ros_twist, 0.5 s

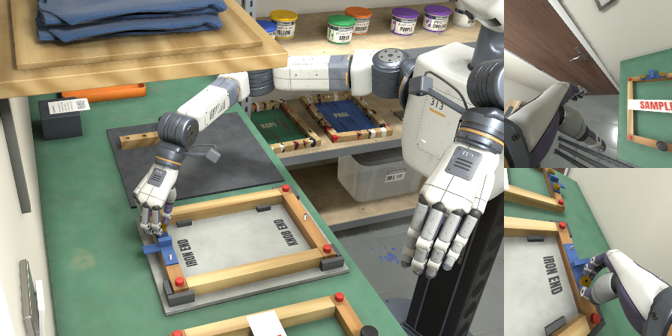R 666 -345 66, 0 0 -100, 92 39 0, 17, tips 15 31 124, 24 64 125, 5 62 125, -10 43 56, -22 42 51. L 611 254 412, 0 0 -100, -97 -24 0, 96, tips 15 12 123, 21 -106 124, 4 -106 125, -13 -107 122, -28 -104 102. Base. Camera 1209 550 924, -56 -62 -56, -76 65 5

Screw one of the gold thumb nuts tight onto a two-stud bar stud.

right_twist: {linear: {x: 0.001, y: 0.000, z: -0.001}, angular: {x: 0.00, y: 0.00, z: -1.55}}
right_gripper: {position: 0.002}
right_thumb: {thumb_x: 0.000, thumb_y: 0.000, thumb_z: 0.000}
right_index: {index_x: 0.000, index_y: 0.000, index_z: 0.000}
right_middle: {middle_x: 0.000, middle_y: 0.000, middle_z: 0.000}
right_ring: {ring_x: 0.000, ring_y: 0.000, ring_z: 0.000}
right_little: {little_x: 0.000, little_y: 0.000, little_z: 0.000}
left_twist: {linear: {x: 0.000, y: 0.000, z: 0.000}, angular: {x: 0.00, y: 0.00, z: 0.00}}
left_gripper: {position: 0.096}
left_thumb: {thumb_x: 0.000, thumb_y: 0.000, thumb_z: 0.000}
left_index: {index_x: 0.000, index_y: 0.000, index_z: 0.000}
left_middle: {middle_x: 0.000, middle_y: 0.000, middle_z: 0.000}
left_ring: {ring_x: 0.000, ring_y: 0.000, ring_z: 0.000}
left_little: {little_x: 0.000, little_y: 0.000, little_z: 0.000}
cmd_vel: {linear: {x: 0.000, y: 0.000}, angular: {z: 0.000}}
